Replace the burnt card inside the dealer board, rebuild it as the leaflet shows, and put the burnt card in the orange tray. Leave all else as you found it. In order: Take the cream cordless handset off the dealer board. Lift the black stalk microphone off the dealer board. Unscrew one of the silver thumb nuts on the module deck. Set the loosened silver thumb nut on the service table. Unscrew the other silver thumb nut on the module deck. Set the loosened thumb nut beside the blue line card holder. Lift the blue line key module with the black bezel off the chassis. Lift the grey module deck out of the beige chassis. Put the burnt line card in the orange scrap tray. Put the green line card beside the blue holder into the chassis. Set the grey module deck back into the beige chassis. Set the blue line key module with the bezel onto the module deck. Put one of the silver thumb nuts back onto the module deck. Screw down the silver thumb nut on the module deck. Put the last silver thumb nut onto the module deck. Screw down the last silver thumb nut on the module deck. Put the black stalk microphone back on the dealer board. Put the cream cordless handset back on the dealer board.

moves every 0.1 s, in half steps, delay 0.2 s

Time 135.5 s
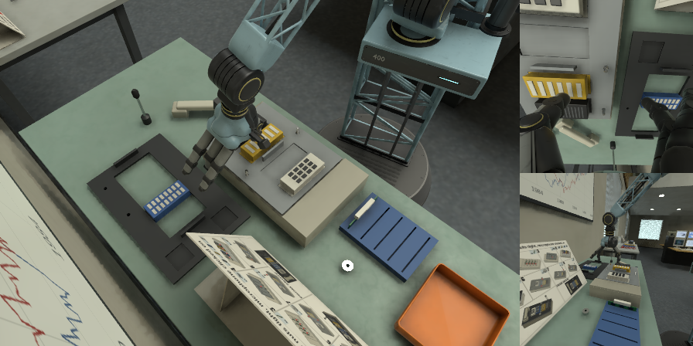C557 R480688392488599510428498430127t500424676i530624657m500574679r470624657e562543434

R572504528506500501500
R547508520504500501500
R529508511504500501500
hold
hold
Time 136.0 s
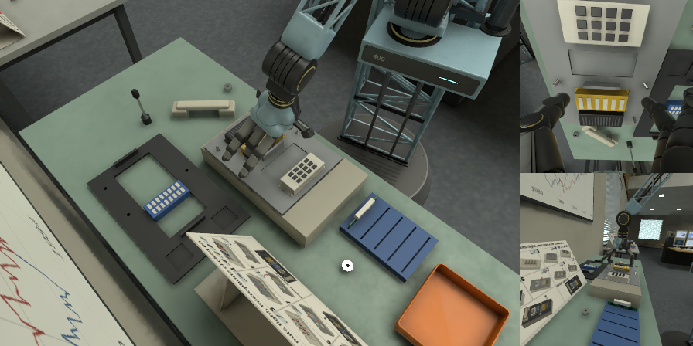C557 R499689399485598514429499430127t500424676i530625657m500574679r470624657e573538437

hold
hold
hold
R500502500m500501500
R502510500t500504500m500498500
R502522498t500507500m500494500
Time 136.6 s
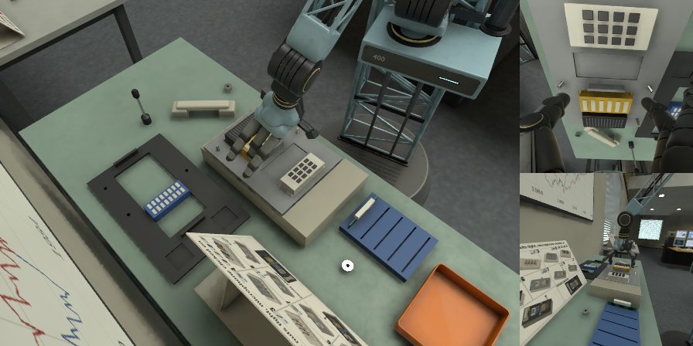C557 R500689400486598515429500430127t500424676i530625657m500574679r470624657e573538437

R502534498500502500500t500510500m500491500
R500540498t500510500m500490500
R500536500m500489500
R500528502t500506500m500489500
R500514500t500505500m500491500
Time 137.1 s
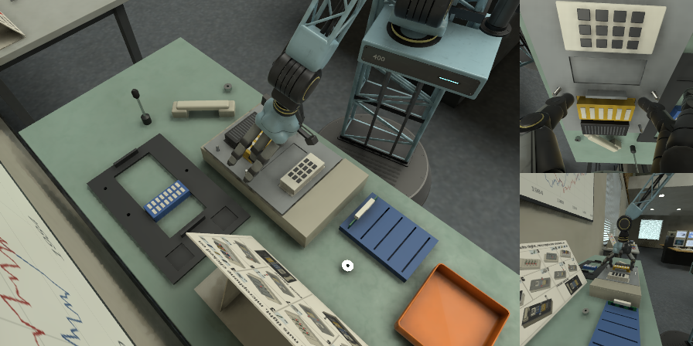C557 R500696399486598515428500431108t500433676i530625657m500564679r470624657e570542432

R500504500t500506500m500496500
Rt500508500m500497500
Ri500498502m500485499r500498502
Rt500498500i500501500m500499500r500501500
Rt500499500m500502500
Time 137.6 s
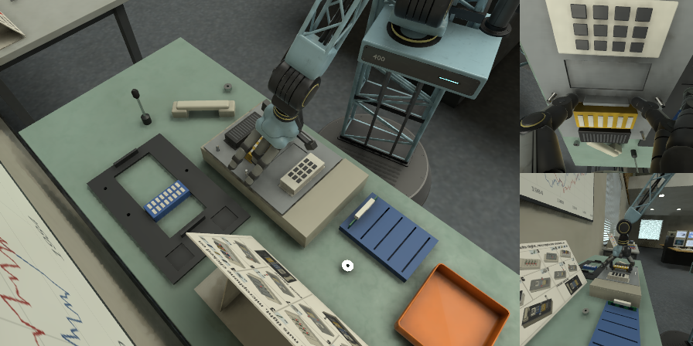C557 R500699399486598515428500431090t500441676i530625657m500554679r470624657e569542431

Rt500502500m500504500
Rt500504500
Rt500505500
Rt500504500
Rt500504500
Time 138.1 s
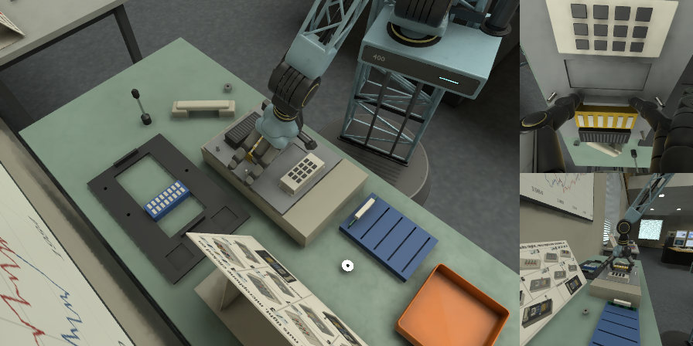C557 R500699399486598515428500431086t500443676i530624657m500553678r470625657e569542431

Rt500504500
Rt500504500
Rt500504500
Rt500505500
Rt500509499i500499501m500485499r500497502
Rt500524495i500496503m500462492r500494505
Rt500538490i500493506m500444481r500493506
Rt500542487i500492507m500440476r500492506
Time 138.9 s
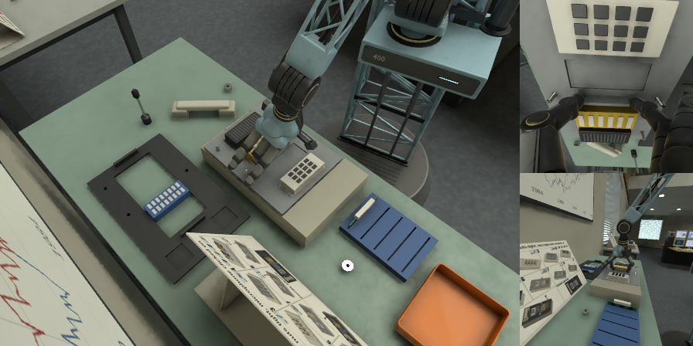C557 R500699400486598515428500431075t500450676i530624658m500549678r470623658e569542431

Rt500546485i500492506m500437474r500492506
Ri500492506r500492506
Ri500493505r500492505
Rt500544486r500492505
Rr500492505
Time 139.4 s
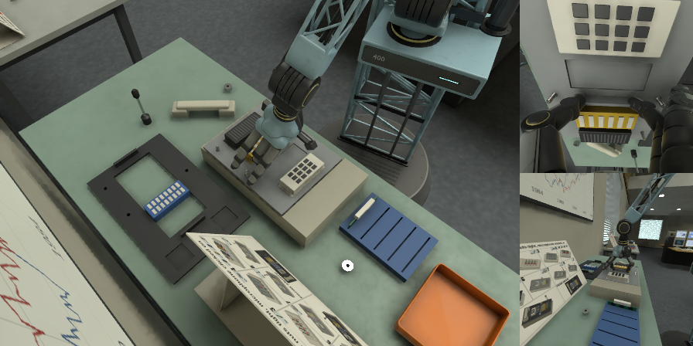C557 R500699400486598515428500431072t500452676i530610669m500548678r470613666e569542431

Ri500501499r500492505
Rr500492505
hold
hold
hold
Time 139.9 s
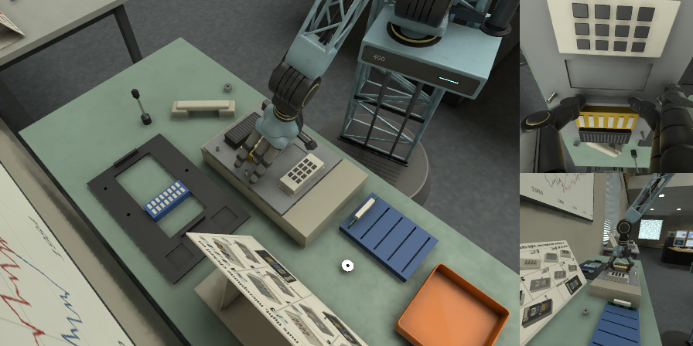C557 R500699400485598515428500431072t500452675i530604673m500548678r470600674e569542431

hold
hold
R500496500
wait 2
Ri500504497r500516490
Rr500522485
Rr500521485
Ri500506496r500517487
hold
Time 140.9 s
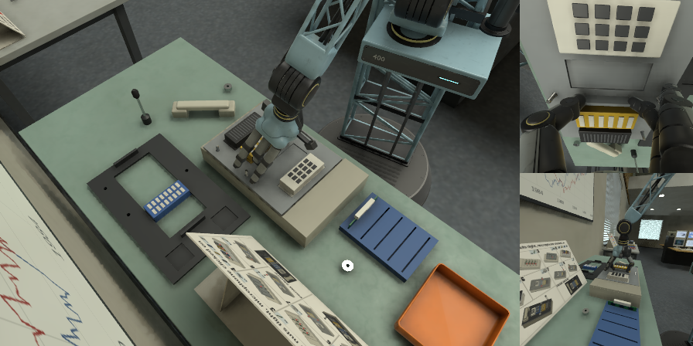C557 R500699400485598515428500431072t500452675i530601674m500548678r470614666e569542431

hold
hold
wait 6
R500486500
R500476500
R500460500
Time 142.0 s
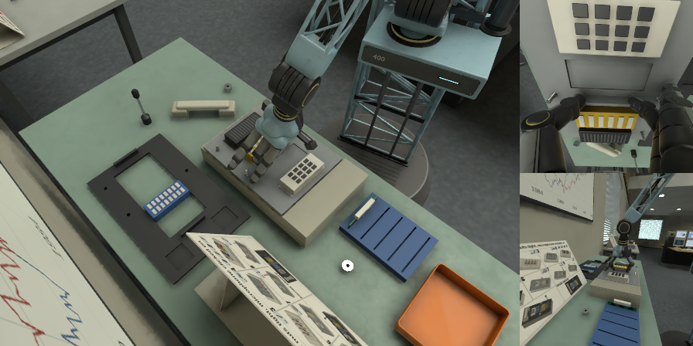C557 R500699400485598515428500431072t500452675i530602674m500548678r470626655e570542432

R500446500
R500434498
R502426498
R502412498
R496402497
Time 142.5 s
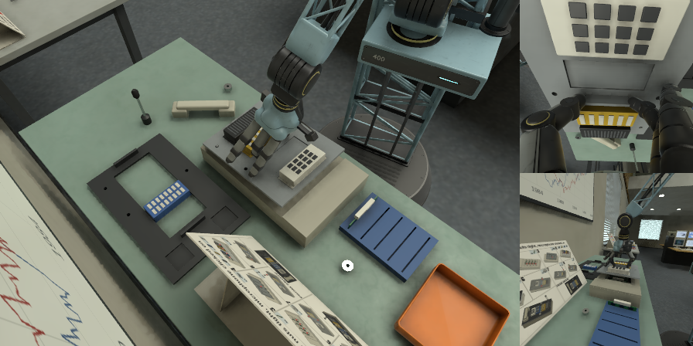C557 R500688400486598515428500431072t500453675i530602674m500548678r470626655e574537439

R483402489
R467410478
R445420465
R426428454502500502500
R413438448
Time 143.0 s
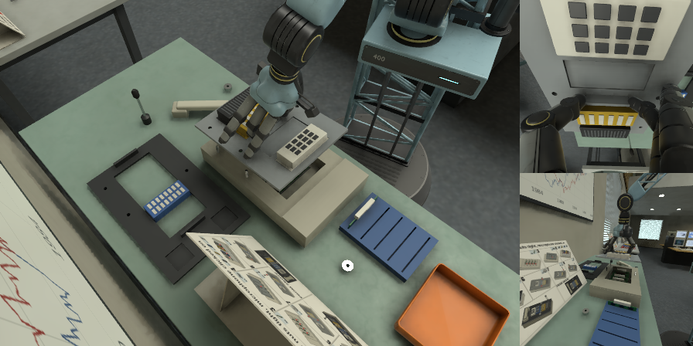C557 R496666397486598515428500431072t500453675i530602674m500548678r470626655e578533447

R406446442
R404448440502500502500
R402450440
R402450440
R402452442499500504500i500501500
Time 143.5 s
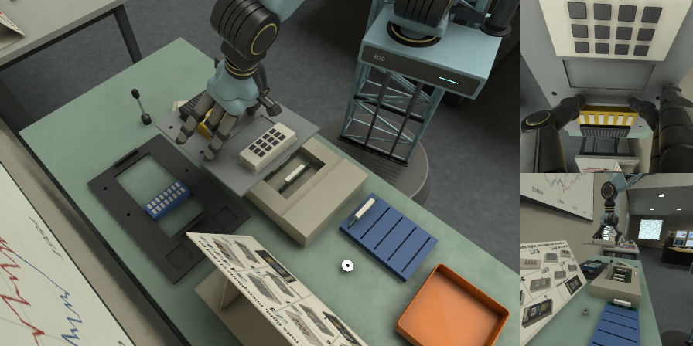C557 R473652383485598516428501431072t500453675i530602674m500548678r470626655e566541435

R402454442i500503498
R404458442501498504500i500505497
R411474447
R422494453i500504498
R441520462
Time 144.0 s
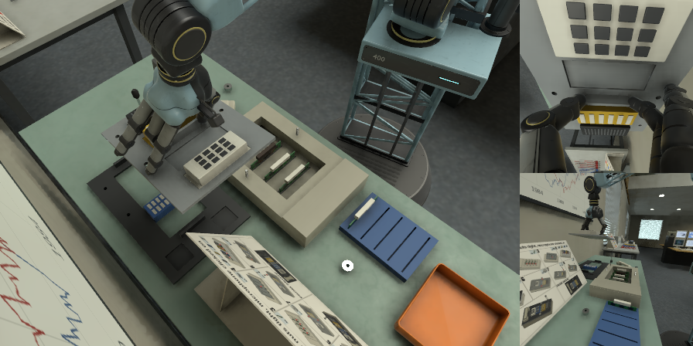C557 R449641368484597517428501430072t500453675i530606671m500548678r470626655e549557423

R458544473
R478568486499500504500
R491582494
R500590498
R502592500
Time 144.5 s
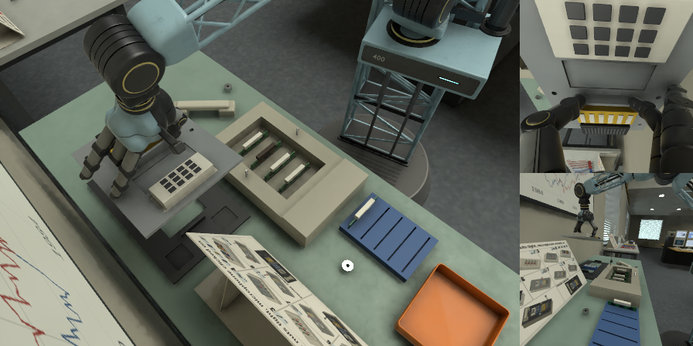C557 R437649361484597517428500430072t500453675i530607671m500548678r470626655e540568417

R502590500
R502588502
R504590501
R502590500
R502588500
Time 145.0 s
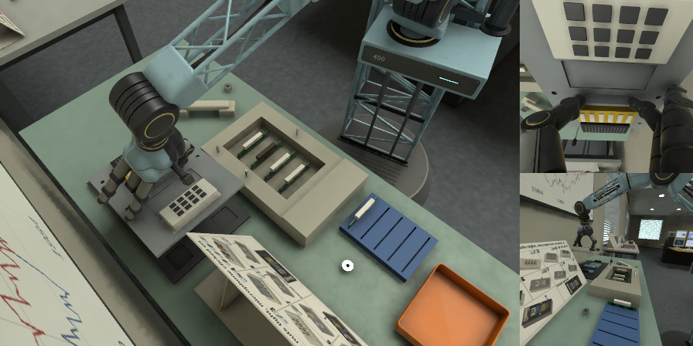C557 R436676361483597517428500430072t500453675i530607671m500548678r470626655e537575412

R502584500
R502574502
R502560500
R502540500
R502522500
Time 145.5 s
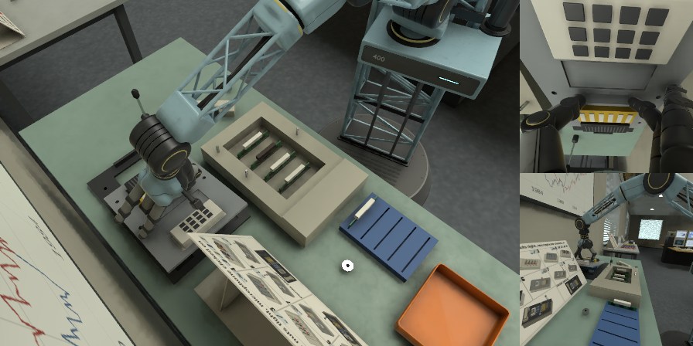C557 R436697361483597517428500430072t500453675i530607671m500548678r470626655e534582409

R502506500
hold
hold
hold
hold
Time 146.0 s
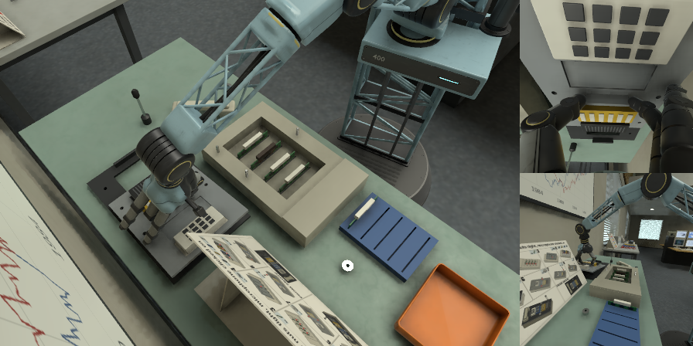C557 R436703361482597517428499430072t500453675i530607671m500548678r470626655e533585408

hold
hold
R502496500
hold
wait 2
R500496502
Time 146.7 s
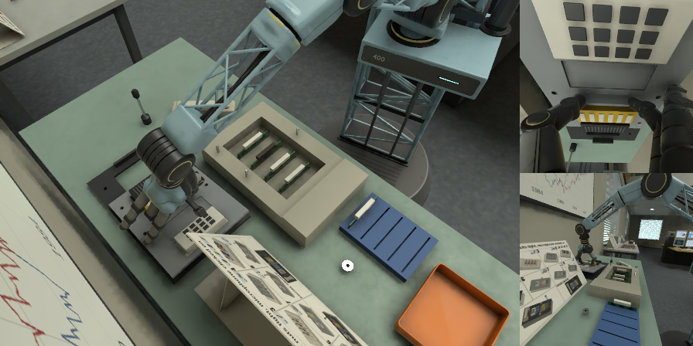C557 R437704361482597517428499430072t500453675i530607671m500548678r470626655e533585408

R500500500
R502502500
R502504498
R502504498
R502506498
R502506500
R502504500
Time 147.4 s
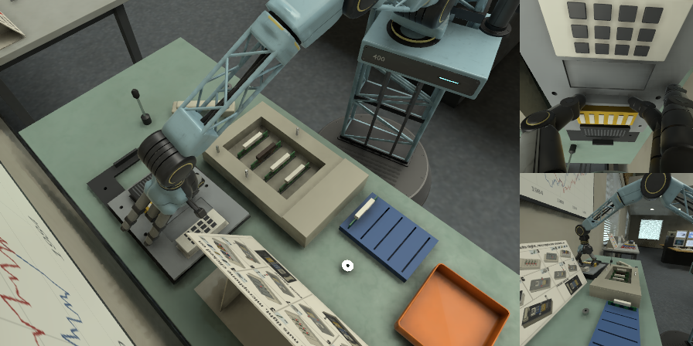C557 R437706360482597517428499430072t500453675i530607671m500548678r470626655e533586407

R500502500
R500504500
R500506500
R500496500
hold
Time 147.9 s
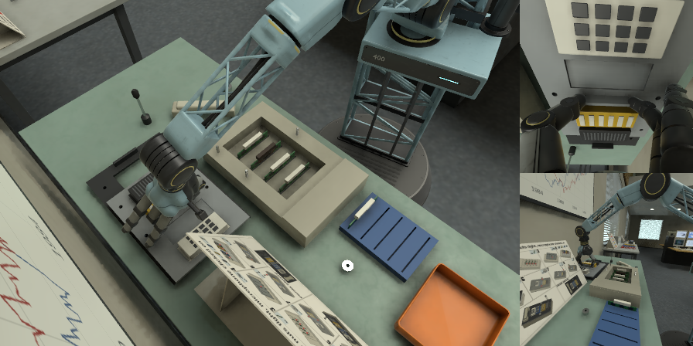C557 R437707360482597517428499430072t500453675i530607671m500548678r470626655e533587407

R500496500
hold
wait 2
R500500502t500532492i500501499m500453486
Rt500509499m500485499
Rt500499500i500501500m500500501
